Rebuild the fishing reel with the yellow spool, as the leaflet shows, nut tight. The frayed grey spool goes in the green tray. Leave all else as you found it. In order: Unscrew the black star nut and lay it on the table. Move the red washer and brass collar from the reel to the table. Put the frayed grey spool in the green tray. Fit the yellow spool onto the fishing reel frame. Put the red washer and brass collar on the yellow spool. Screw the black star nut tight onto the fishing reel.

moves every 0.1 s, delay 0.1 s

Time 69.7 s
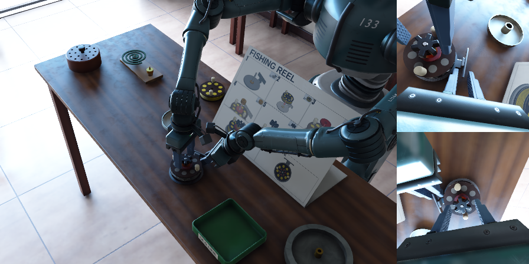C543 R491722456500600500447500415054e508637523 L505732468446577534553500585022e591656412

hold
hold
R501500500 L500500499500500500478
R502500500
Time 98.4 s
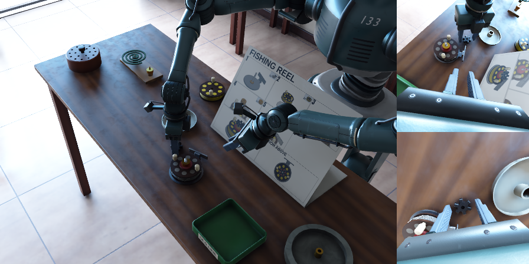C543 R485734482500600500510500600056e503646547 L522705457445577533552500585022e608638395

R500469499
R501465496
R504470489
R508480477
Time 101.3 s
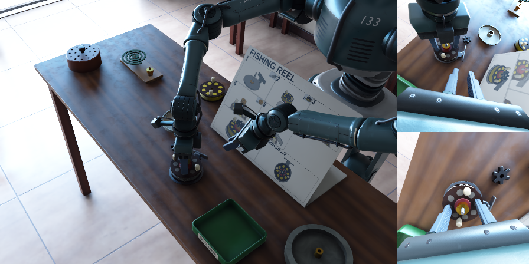C543 R492726456500600500510500600056e508647525 L522705457445577533552500585022e608638395

R500499500500500500460
R500499500500500500460
R500500500500500500460
R500500500500500500460
R500501500500500500464
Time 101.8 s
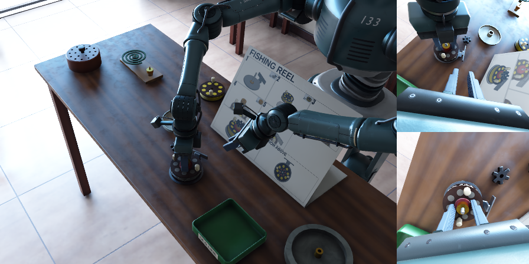C543 R492726456500600500510500600035e508646525 L522705457445577533552500585022e608638395

hold
R500497500
R500492500
R500485500
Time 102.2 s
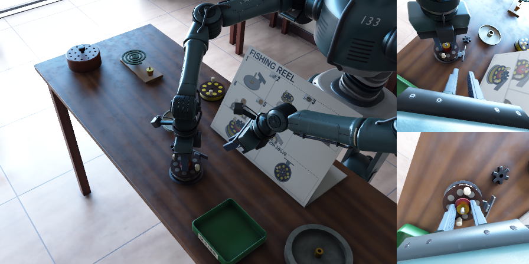C543 R492725456500600500510500600034e508646525 L522705457445577533552500585022e608638395

R501481500
R501478502500499500500e497483505
R503478506500496500500e495485508
R506484512500491500500e494488515
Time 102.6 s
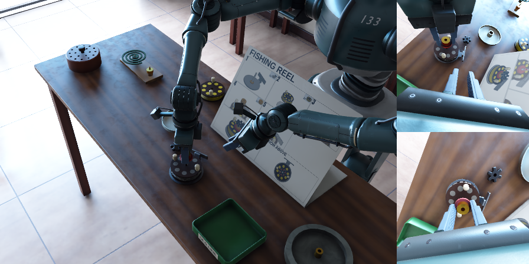C543 R493717456500600500509500600034e507641527 L522705457445577533552500585022e608638395

R511493519501486500500 L500500500
R512498523500483500500
R513503525500482500500
R512503525500482500500
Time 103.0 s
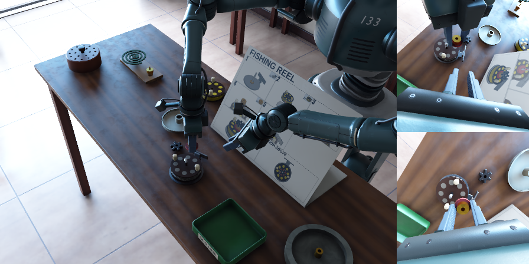C543 R497714465500600500487500599034e504638535 L522705457445577533552500585022e608638395

R513503525501482499500
R513503525501482500500
R513503524500482500500
R513506523500483500500
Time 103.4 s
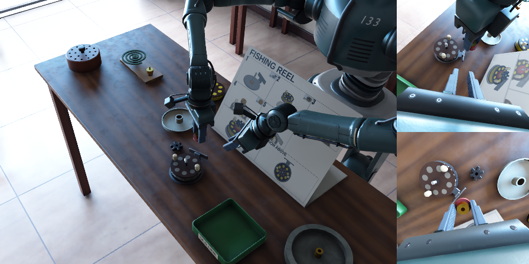C543 R503716475500600500461500592034e502637546 L522705457445577533552500585022e608638395

R511512521501484500500
R508521515501489500500
R504529507500495499500
R501532502
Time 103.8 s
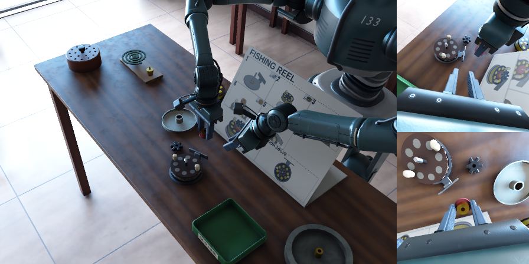C543 R507722483500600500444500583034e502639553 L522705457445577533552500585022e608638395

R500530500
R500522500
R499514500
R499507500
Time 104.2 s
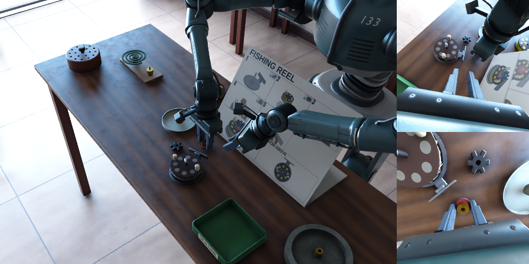C543 R507734483500600500443500582034e502645551 L522705457445577533552500585022e608638395

hold
hold
R501501500500500500540 L500500500500500500540
R501501500500500500540 L500500500500500500540
R500500500500500500540 L500500500500500500540
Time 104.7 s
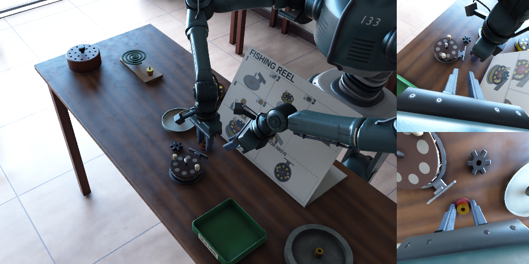C543 R507735483500600500443500582036e503646551 L522705457445577533552500585027e608638395

R500499500500500500540 L500499500500500500540
R500499500500500500540 L500499500500500500540
R500500500500500500540 L500500500500500500540
R500500500500500500538 L500500499500500500540
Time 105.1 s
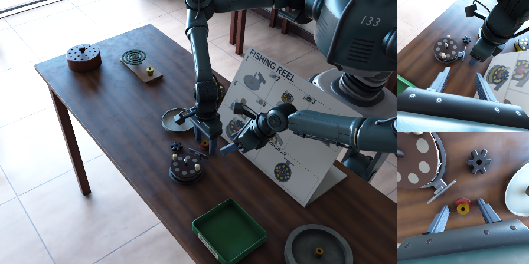C543 R507735483500600500443500582072e503646551 L522705457445577533552500585063e608638395

L500500499500500500538
R500500500
hold
hold
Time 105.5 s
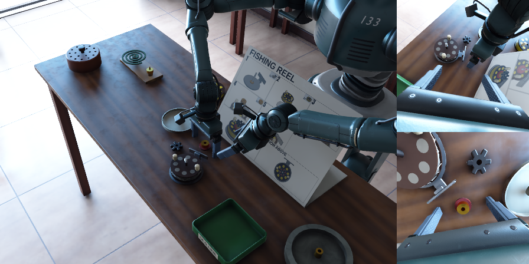C543 R507735483500600500443500582108e503646551 L522705457445577533552500585099e608638395

hold
hold
hold
R500496500
R500490500
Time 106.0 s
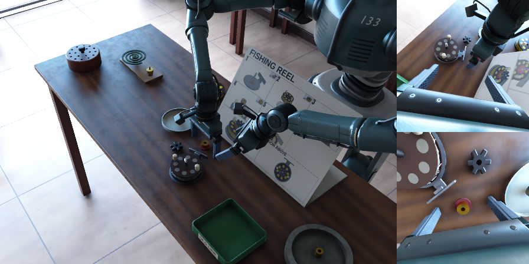C543 R507735483500600500443500582110e503646551 L522705457445577533552500585110e608638395

R500479500e498485505 L497501500500498499500
R499467502 L492503500500495497500
R496464509 L485506500500492494500
R491471520 L479507499500488492500
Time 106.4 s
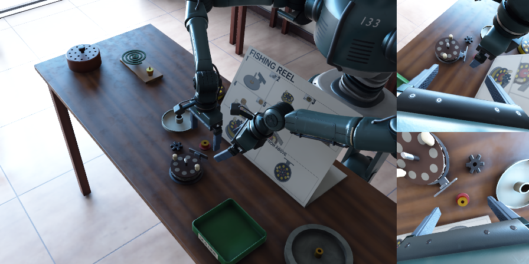C543 R507724484500600500443500582110e502641553 L519706457446578531548499588110e606638396

R484482534 L477508498499486491500
R479491544500501500500 L476508498499485492500
R479495551 L476508498498484492500
R481496553 L476508498498484492500
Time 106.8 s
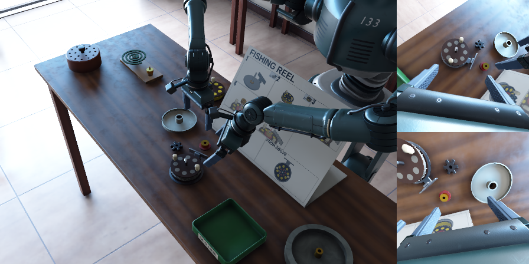C543 R500717500500600500444500583110e503636568 L509710456451585519529494596110e596639404

R488496554500501500500e518496549 L476508499498484493500
R499496555 L477508498498484494500
R511496554501501500500 L477508498497484495500
R522497551501501500500 L477508498497484495500
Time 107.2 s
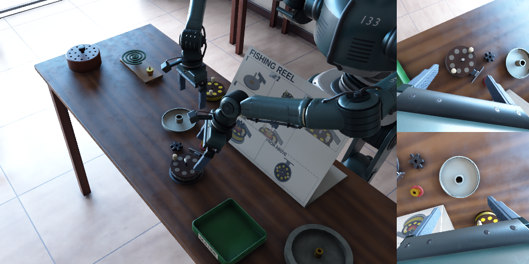C543 R497715523500600499445501583110e511635590 L499713456458591506504495600110e586640415

R529496548 L479506499497485496500
R532496546500501500500 L483504499497488497500
R529502539 L489503499498493499500
R522512530501501500500 L496502499499497500500
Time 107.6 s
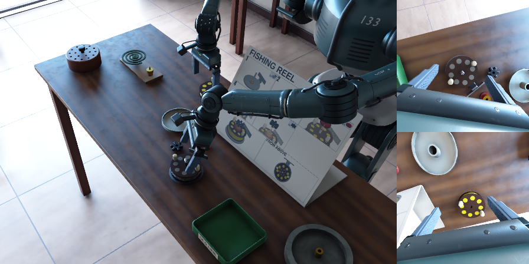C543 R510713543500600499446501584110e528637611 L491716456463593494484500599110e578643429

R514517519 L499501499500499500500
R506517509
R502513502
R500507500 L500500500
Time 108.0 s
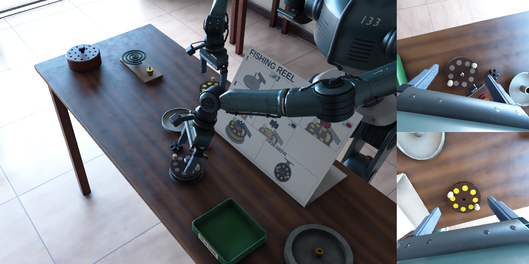C543 R515720550500600500446500584110e536638618 L490716455463593494483500598110e577644431

hold
hold
hold
R500505501 L500506500
R499511502 L501513501
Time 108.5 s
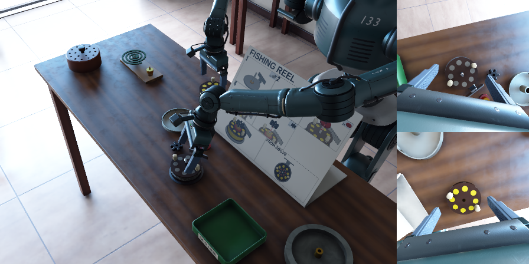C543 R515721550500600500447500585110e535638617 L490716455463593494483500598110e577644431

R499520502 L501523501
R499526501 L500528501
R500523501 L500526501
R500516500 L501517500
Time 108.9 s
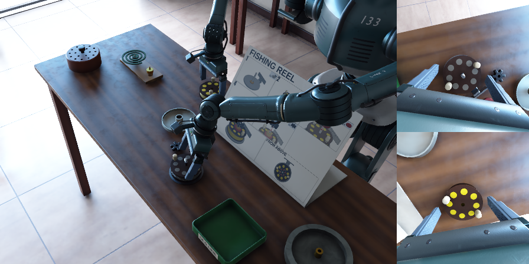C543 R515729551500600500446500584110e532638615 L490725456463593494483500598110e577649433

R500508500 L501508500
hold
hold
hold
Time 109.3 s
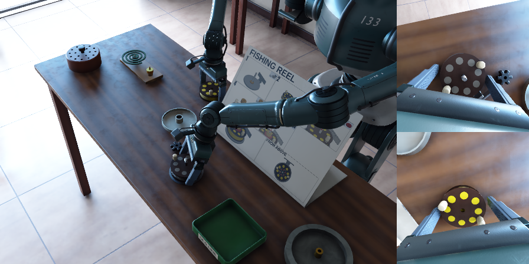C543 R515733551500600500447500585110e530639613 L491729456463593494483500598110e577652435

R500500500500500500460 L500500500500500500460
R500500500500500500460 L500500500500500500460
R500500500500500500460 L500500500500500500460
L500500500500500500460
R500500500500500500460 L500500500500500500490
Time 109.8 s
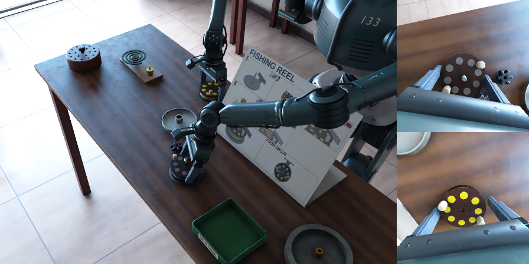C543 R515733551500600500447500585106e530639613 L491729456463593494483500598094e577652435

R500500500500500500460 L500500500500500500490
R500500500500500500490 L500500500500500500490
R500500500500500500490
R500497500500500500490 L500497500
R500491500 L500491500
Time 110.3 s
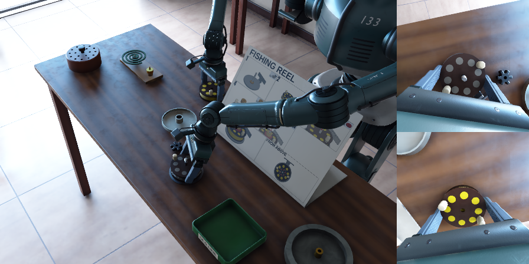C543 R515733551500600500447500585093e530639613 L491729456463593494483500598093e577652435

R500480500 L499482500
R500469500 L500475499
R498464496 L500470499
R495465490 L500469499
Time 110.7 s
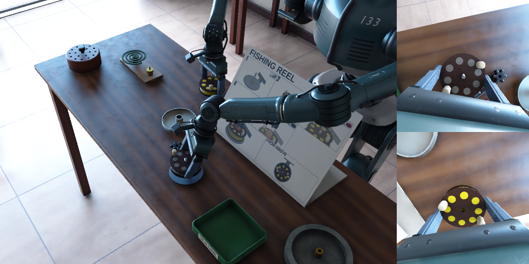C543 R515725551500600500447500585093e534638616 L490723456463593494483500598093e577648432

R488473480500502500500 L502474495500497500500
R480485468500503500500 L507481487500493499500
R476493459500503500500 L511490479501489498500
R476495454500503500500 L514497473502485498500
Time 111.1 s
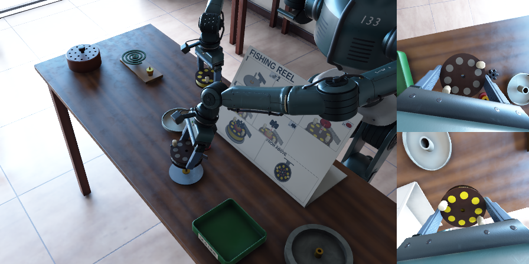C543 R510714543500600500449500586093e529637612 L492712453464593492478500598093e578641428

R478495451500503500500e463495456 L516501470501483498500
R482495450499503500500e467494453 L517502470500483498500
R486495449499503501500e473495453 L517503470500484498500
R490496448500503501500e477498452 L517503470500484499500
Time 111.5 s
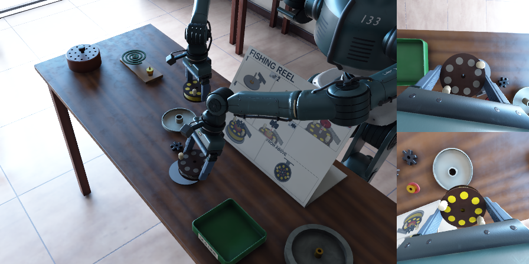C543 R500712522501600500453500588093e513636593 L498711441469594485456499590093e582638421

R493495447500503500500e480499450 L516501470500483499500
R495495447499503500500e485499451 L516501470500483499500
R496495448499504500500e489500451 L516502470500484500500
R496496448500504500500e493499451 L516502470499484500500
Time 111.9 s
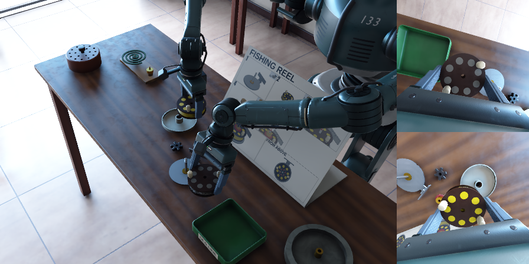C543 R496710500500600500457500590093e504635572 L505712428476595479435500576093e586637415

R496496447500503500500 L516502470499483500500
R496495447499503501500 L516502471498483500500
R497496448499503501500 L517502470498483501500
R496496450499503500500 L517501470498484501500
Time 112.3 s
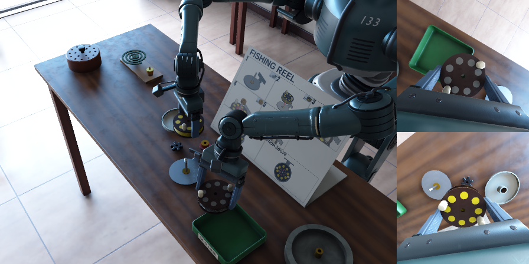C543 R494709477500600500462500592093e502635549 L512714415481594472418501557093e590637410

R497501456500503500500 L515504472498485501500
R497511468 L513509476498487501500
R498517480 L510513483498490501500
R498517492 L505513492
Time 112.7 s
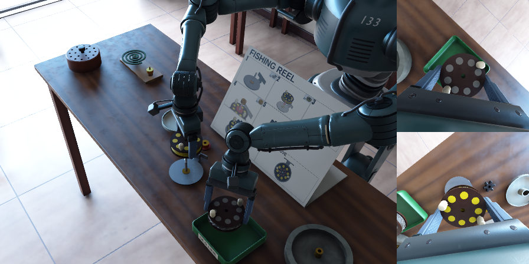C543 R493710458500600501465499594093e505638530 L518716402487593466407500537093e594637406

R500511499 L501510498
R500505501499501500500 L500505501500500500500
hold
R500500500500500500500
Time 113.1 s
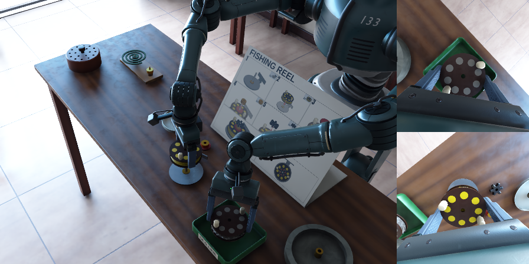C543 R492715456500600500466500594093e506641528 L519720400488593465406500533093e594640406

R500499500 L500499500
R500500500 L500502500
R500501500 L500507501
R500503500 L501514502
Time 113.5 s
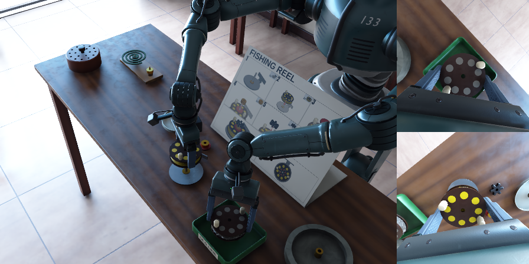C543 R492715456500600500466500594093e506641528 L519720400488593465406500533093e594640406

R500504500 L501521501
R500505500 L500522500
R499507500 L500516500
R499508500 L500508500
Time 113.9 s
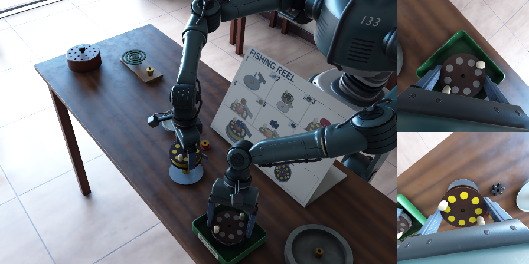C543 R492717456500600500466500594093e507642527 L520729401488593465406500533093e593645407

R500509500
R500508500500499500500
R500506499500497500500
R500502499500496500500
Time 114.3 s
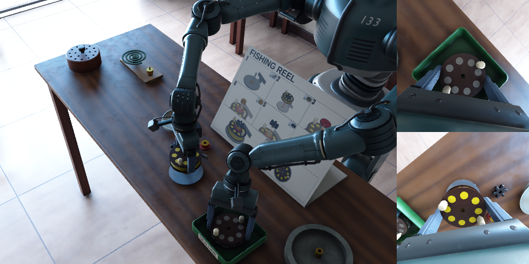C543 R492721456500600500465500594093e507644527 L520730400488593465406500533093e593646408

R501500499500496500500
R501500500500496500500
R501501501500495500500
R500501501500495500500
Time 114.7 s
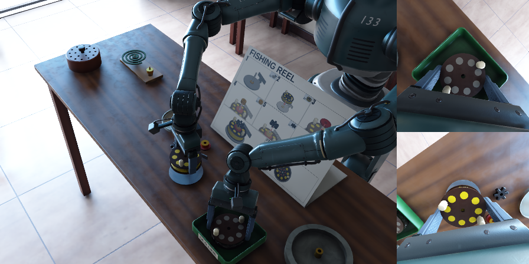C543 R492721455500600500460500592093e507645526 L520730401488593465406500533093e593646408

R500501501500496500500
R499500500500496500500
R499500500500496500500
R499501500500496500500
